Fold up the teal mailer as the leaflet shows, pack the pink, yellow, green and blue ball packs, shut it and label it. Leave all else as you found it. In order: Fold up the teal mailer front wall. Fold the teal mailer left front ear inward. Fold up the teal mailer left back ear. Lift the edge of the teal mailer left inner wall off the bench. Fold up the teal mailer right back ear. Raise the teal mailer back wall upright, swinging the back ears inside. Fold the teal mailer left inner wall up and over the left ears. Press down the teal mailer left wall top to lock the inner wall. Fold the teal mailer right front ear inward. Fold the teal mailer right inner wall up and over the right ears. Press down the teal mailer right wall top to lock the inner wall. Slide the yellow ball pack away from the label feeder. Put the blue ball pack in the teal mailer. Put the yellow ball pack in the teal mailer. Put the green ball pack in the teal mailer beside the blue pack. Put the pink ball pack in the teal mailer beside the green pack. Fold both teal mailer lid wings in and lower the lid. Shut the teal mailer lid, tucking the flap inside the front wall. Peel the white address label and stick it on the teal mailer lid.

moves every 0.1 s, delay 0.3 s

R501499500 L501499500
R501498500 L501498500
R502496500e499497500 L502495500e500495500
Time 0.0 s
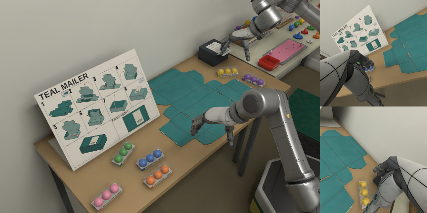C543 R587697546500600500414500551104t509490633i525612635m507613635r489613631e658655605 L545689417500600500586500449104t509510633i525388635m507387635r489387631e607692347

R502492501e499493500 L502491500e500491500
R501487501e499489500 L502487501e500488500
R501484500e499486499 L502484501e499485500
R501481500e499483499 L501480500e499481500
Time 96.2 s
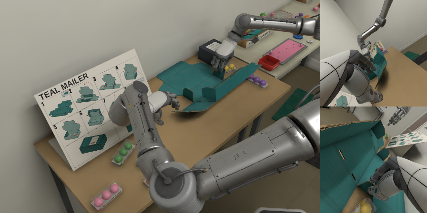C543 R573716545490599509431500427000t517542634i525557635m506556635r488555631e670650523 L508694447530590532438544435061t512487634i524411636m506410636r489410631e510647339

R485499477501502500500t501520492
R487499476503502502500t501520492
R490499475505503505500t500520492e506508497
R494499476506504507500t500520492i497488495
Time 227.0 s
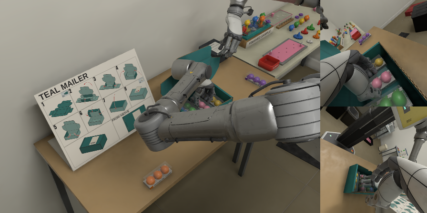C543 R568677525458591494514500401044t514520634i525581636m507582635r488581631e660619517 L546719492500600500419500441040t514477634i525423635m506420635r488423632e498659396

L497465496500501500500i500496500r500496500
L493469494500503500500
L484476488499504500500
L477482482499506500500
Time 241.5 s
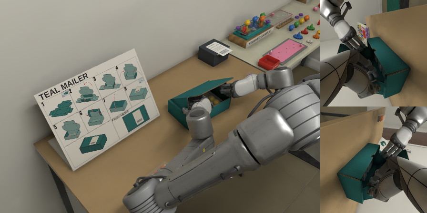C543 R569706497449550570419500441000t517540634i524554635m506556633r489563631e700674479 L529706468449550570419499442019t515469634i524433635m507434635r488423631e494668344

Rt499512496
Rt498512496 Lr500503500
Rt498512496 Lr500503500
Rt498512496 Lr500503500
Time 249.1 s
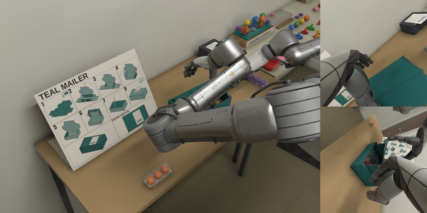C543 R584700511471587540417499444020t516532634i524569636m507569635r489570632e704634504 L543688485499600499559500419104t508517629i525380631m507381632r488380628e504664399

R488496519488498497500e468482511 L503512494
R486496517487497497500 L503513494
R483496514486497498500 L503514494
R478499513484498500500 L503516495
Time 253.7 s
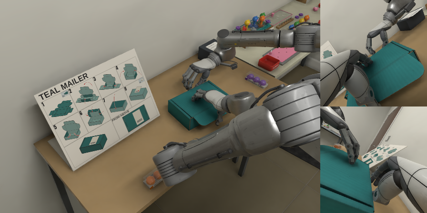C543 R536716511460585466424448460020t516532634i524569636m507569635r489570632e642650503 L549715475481595525555532423104t508517629i525380631m506380631r488380628e511680381

Rt500501500 L491485513t501496501e493489512
Ri502501500 L491483514t501494502
L491484513t501494502
R501499496500500500500t500501500i502502500 L491487512
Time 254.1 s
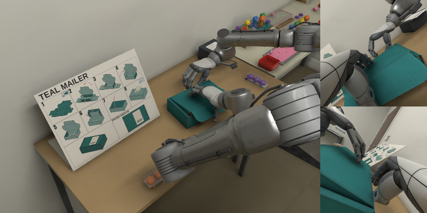C543 R536716512460585466424448461020t515532634i524568635m507569635r489570632e642650503 L546712479480595526555533423104t507521628i525381631m506381631r488380628e510678383

L491491513t501495502
L490495513
L491498512
Ri501503501 L492498510e497493508
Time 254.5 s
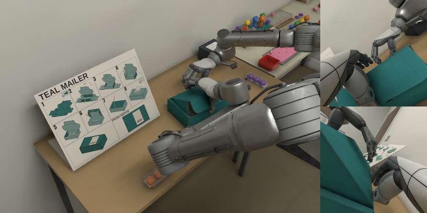C543 R536716512460585466424448461019t516533634i525567635m507569635r489570632e642650503 L543706485481595526555532423104t508518628i525381631m506380631r488380628e507674387

L495498506
L498498501500500500500
L506497492497500498500t501492503
Ri501503501 L513494482495499496500t501492503
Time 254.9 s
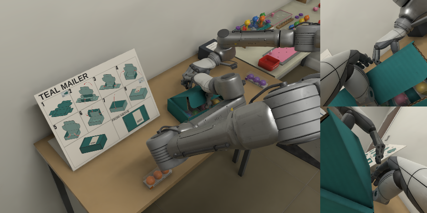C543 R536716512459585466424448461019t516533634i525568635m507569635r489570632e643650503 L539705490481595526555532423104t508519628i525381631m506380631r488380628e506672389

L516491479493499495500t501494502
L516488479491500494500e501499504
L514484482490500493500t500499500
L512481485491501494500t500502499i500501501m500501501r500502501
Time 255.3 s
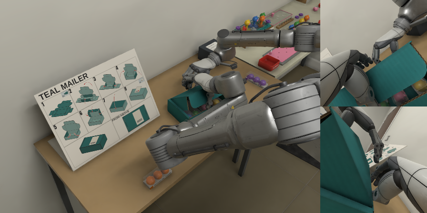C543 R536716512460585466424448461020t516533634i525569636m507569635r489570632e643650503 L541704487484596522557527422104t508515630i525381631m506380631r488380628e506672389

L512478490495506497500t499505499i500505503m500505503r500506503
Ri499499499 L513476494500511500500t499504499i500508504m500508504r500509503
L513475496503513501500i500510503m500510503r500510502
Ri499499500 L512476496503514502500i500511501m500511501r500510501e488486503
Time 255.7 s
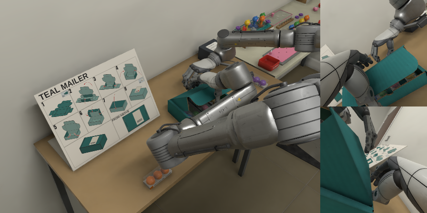C543 R536716511460585466424448461020t516533634i526570636m507569635r489570632e643650503 L548698478493599509558511419104t509513630i525381631m506380631r488380628e507672391

L511476496503514502500i500509500m500511500r500510500e487484504
L511479497502512501500i500509500m500511500r500510500e489487504
L505489502498507499500i500509500m500510500r500510500
L498499506495503498500i500510500m500510500r500511500
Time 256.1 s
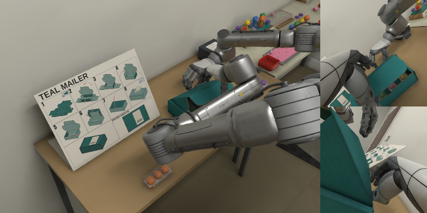C543 R536716511460585466424448461020t516533634i525569635m507569635r489570632e643650503 L553688477493599512542514410104t508516630i525393635m506392635r488393631e503668392

L495504508494501498500i500510500m500510500r500511500
L495505508493500498500m500505500r500505500
L495505507493499497500i500506500m500505500r500504500
L495504506494499498500t500497501i500501500m501500500
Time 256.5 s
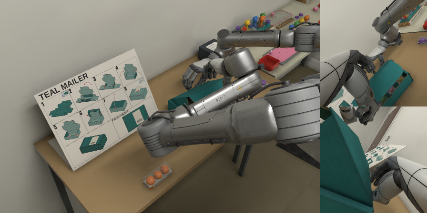C543 R536716511460585466424448461020t516533634i525569636m507569635r489570632e643650504 L555683478495599511530512405095t508517629i525406635m506406635r488406631e500663394

L497502503497500499500t500492502i500503500m500501500
Lt500497501m500502500r500501500
L500499499t500497502m500503500
L501499499500500500500t500496502
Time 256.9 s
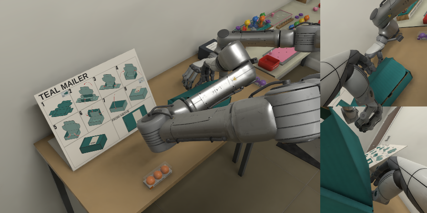C543 R536716511460585466424448461020t516533634i525569636m507569635r489570632e643650504 L553686481499600500531501405087t508516630i525413635m506412635r488414631e500661397

Lt501491502
L500499499t501491501
Lt501493500
Lt501493500
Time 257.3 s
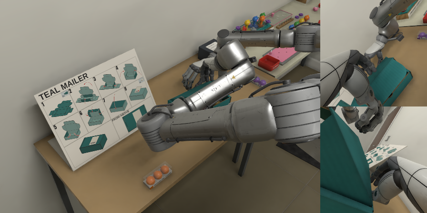C543 R536716511460585466424448461020t516533634i525569636m507569635r489570632e643650504 L553686481499600500531500405079t509510632i525415635m507415635r488414631e500661397

Lt501492500
Lt501491500
Lt502490500
hold
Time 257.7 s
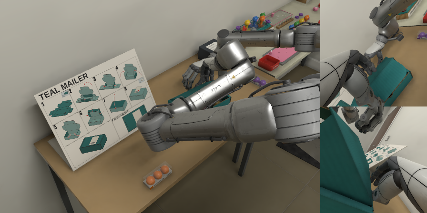C543 R536716511460585466424448461020t516533634i525569636m507569635r489570632e643650504 L553686481499600500531500405068t510499633i525415635m507415635r488414631e500661397

Lt501493500
Li500502500m500501500
L500502499t500492500i500505500m500503500
L500507498501501500500t500500501i500500501m500500501
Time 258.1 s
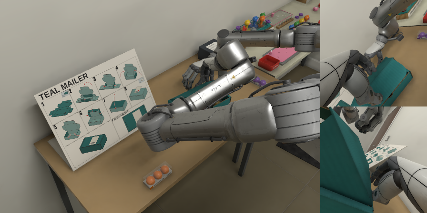C543 R536716511460585466424448461020t516533634i525569636m507569635r489570632e643650504 L553686481499600500531500405056t512487633i525415635m507415635r488414631e500661397

L500509496505501501500t500500501i500498500m500499500
L500508496509500503500
L502507495511500504500
L503507495512500504500
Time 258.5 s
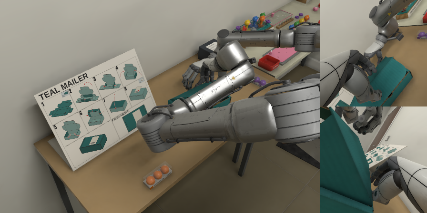C543 R536716511460585466424448461020t516533634i525569636m507569635r489570632e643650504 L553688481499600500530500405048t513482634i525418635m507417635r488414631e500662396

L502508496511500503500
L501508497511500503500t500500499e500508483
L501508497511500504500
L501509496510500504500
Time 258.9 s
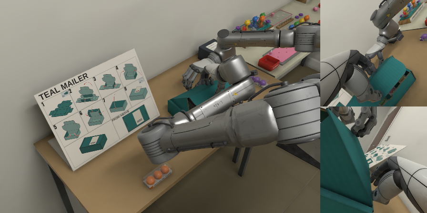C543 R536716511460585466424448461020t516533634i525569636m507569635r489570632e643650504 L553691480494599516530517406052t513483634i525416635m507415635r488414631e501667389

L499509499510500503500t500499500
L497508502511501503500
L495509505507501502500t500498500
Ri501499499 L493509509502500500500
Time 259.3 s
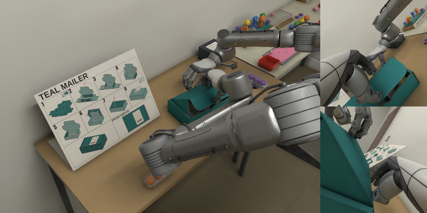C543 R536716511460585466424448461020t516533634i525569636m507569635r489570632e643650503 L553694480489595531528533410053t513484634i525416635m507415635r488414631e502671382

L491507512496500498500t500497500
L491506514490500497500t501496500
L492504512489500497500e494485521
L494502510490500497500
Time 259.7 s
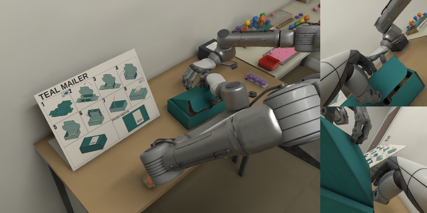C543 R536716511460585466424448461019t516533634i524569635m507569635r489570632e643650503 L551698482487591540527542413054t513485634i525416635m507415635r488414631e502673378

Ri500500501 L497504505t501494500
L501507498502500501500
L503511493508500503500t501493500
L505514490513500504500t500494500i500503500m500501500r500503500
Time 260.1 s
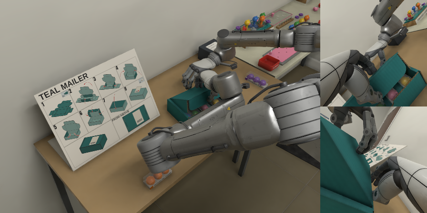C543 R536716512460585466424448461019t516533634i525568635m507569635r489570632e643650503 L547701487492597524529526408055t513486634i525416635m507415635r488414631e500668385

L506511490t500491499i499507499m500503499r500506500
L506505492498500499500t500490499i499509499
Ri501501500 L506502495490500497500t500494500i500506500e497493512
Ri500501500 L506501495487500496500t500495500m500503500
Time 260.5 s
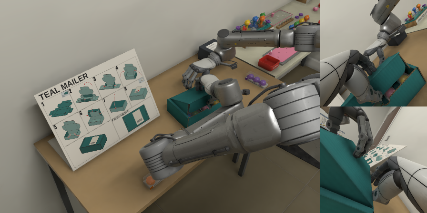C543 R536716512460585466424448461019t516533634i524568636m507569635r489570632e643650503 L548705485488593534528536411053t513484634i525414635m507415635r488415631e503673379

L505501496490501497500t500495499i500504500m500502500
L503500497495501499500t500493499
Lt500494499i500505499m500503500r500502500
Lt500497500i500504500
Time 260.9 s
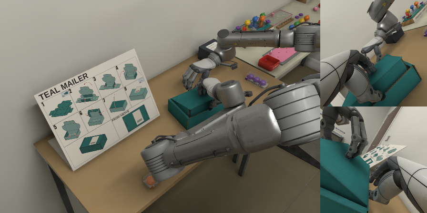C543 R536716511460585466424448461019t516533634i525569636m507569635r489570632e643650503 L551706482491596525530527408053t513484634i525415635m506415635r489420631e503673381

Lt500499500m500502500
Li500503500
Re498510494 Lt499500500i500502500
Re499518489
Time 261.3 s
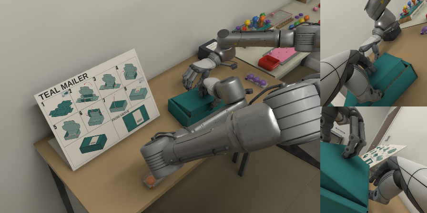C543 R536716511460585466424448461020t516533634i525569636m507569635r489570632e643650503 L551706482492597522529523407050t513481634i525416635m506416635r489422631e502672382

Re499519488
Re498517489
hold
hold
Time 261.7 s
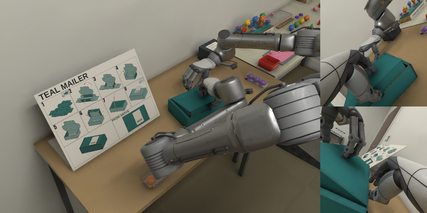C543 R536716511460585466424448461020t516533634i525569636m507569635r489570632e643654501 L551706482492597521529523407050t513482634i525416636m506416635r489422631e502672382

R502497501 L500500499499500500500
R508490510500503500500 L499502499496503499500
R514482520500506500500 L499505499492505498500i500500499m500499500r500493500
R523478526500505500500 L499506500488504497500i500502500m500501500r500501500
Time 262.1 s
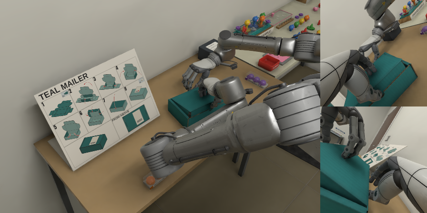C543 R536716511460585466424448461020t516533634i525569636m507569635r489570632e644658499 L551706482493597521529523407050t513482634i525416636m506416635r489422631e502672382

R530477526t500498500i500501500m500502500r500501500 L500506500485501496500
R530479522501502498500t499496500i500504500m500504500r500504500 L501506500489500497500r500504500
R525481515502504495500 L501505499t500501500i500501500m500499500r500493500e499496506
R519484505503508492500
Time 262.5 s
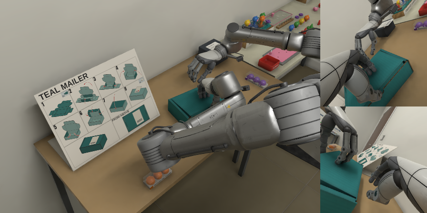C543 R544709521458585469422448465020t516533634i525569636m507569635r489570632e652656502 L551709481497600508525509403051t513482634i525415635m507416635r489420631e500669385

R514487497505510489500 L500500497
R511490493505511488500e524470513 L500489498
R511490493505512488500e520466513 L499478499500501500500t500498500i500502500m500501500r500502500
R512490493505511488500e515467511 L491479498503507500500t501494500i500505500m500505500r500506500
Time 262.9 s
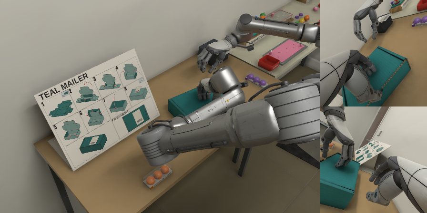C543 R554702527464590475414457471027t515529634i525573636m507573635r489573632e665650507 L551710481499600502525502403051t513483634i525415636m507416635r489416631e500666388

R512489493505511488500e509468510 L483486495506514500500t501491500i500508500m500508500r500509500
R511489492505512488500 L479490493507516500500t502490500i500510500m500510500r500510500
R510490492505511488500 L478491493508517500500t502490500i500510500m500511500r500510500
R511490493505511488500 L478491494508517499500t500497500i500506500m500505500r500505500
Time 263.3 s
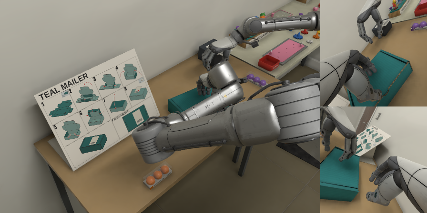C543 R560698525478597488404476484028t515529634i525573636m507573635r489574632e675635512 L549703481499600504518505402044t514479634i525418636m507419635r489419631e496663388

R511490497505512489500 L478491495507517499500t500497500i500505500m500504500r500503500
R510493509504514495500 L478491495507517500500t500499500m500501500
R510495521503516501500 L479491496507516500500t500494499i500504499m500502500
R510496526503517505500 L483494499501516501500t500499500i500500499m500501500
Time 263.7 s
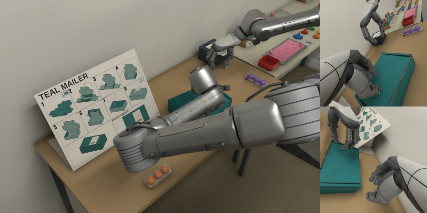C543 R565694523495600498400495500028t515529634i525573636m507573635r489574632e679627514 L539699479502599515492515402025t515470634i525429636m507430635r489429631e486654375

R510497528503517506500 L486497502496516503500t500499500i500499500
R510497529502516506500 L487498505493515504500
R510497528502516506500 L487499505492515505500e491443533
R510496527503517505500 L488498504491515505500e496443536
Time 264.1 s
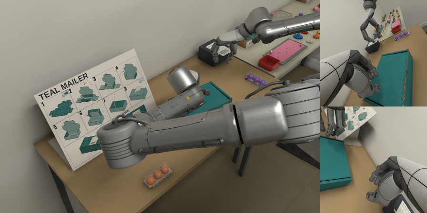C543 R569692532494600504403493524028t515529634i525573636m507573635r489574632e683630512 L531696478505598519467520408019t516467634i525432635m506432635r489430631e478641368

R510496527503517505500 L488498504491515505500e502445539
R509496527503516506500 L489498504491515505500
R510498526503516506500 L488498504492515505500
R513502522505514507500 L489498504492515505500
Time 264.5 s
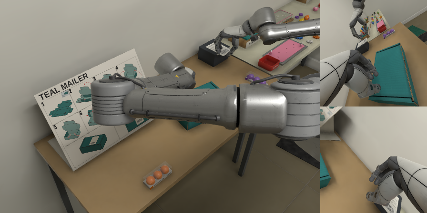C543 R574690547486599510415483550028t515529634i525573636m507573635r489574632e689638508 L525697480500600505443504418020t516467634i525431636m506432635r489430631e474613384

R517507518508511509500 L491499504492515505500
R523512512510508511500 L497499501494510503500
R527517508512506512500 L501499499
R528519506513505512500
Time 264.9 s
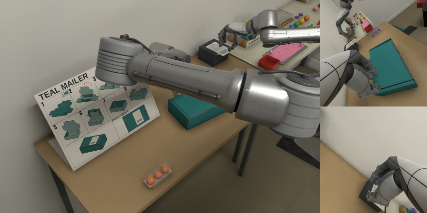C543 R578691557480596518428473564028t515529634i525573636m507573635r489574632e691645505 L519696482493600496428492431020t516467634i525431635m506432635r489430631e478601395

R527519506512504511500 L500499498
R517514503508502507500e503530472
R506506500e499511490 Le502499503
hold
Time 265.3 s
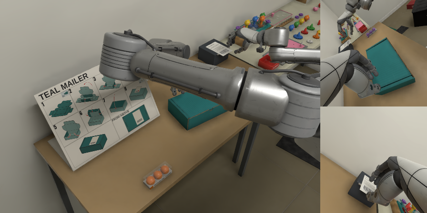C543 R591698563465586538442448563028t515529634i525573636m507573635r489574632e701667486 L519696482491599493424489436020t516467634i525431635m506432635r489430631e479600398

hold
hold
hold
L501499498
